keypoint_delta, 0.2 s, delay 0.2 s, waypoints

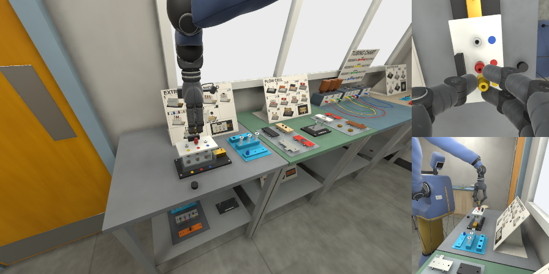R -45 279 469, 1 100 0, 21 -1 -98, 4, tips 0 -15 176, 15 11 178, -15 12 178. Base. Head -1 34. Camera 1376, 0 57 82, 100 0 0

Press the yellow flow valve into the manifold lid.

R463534492496500495500500505t500509497i500494498m500492497 B500500501 E500500
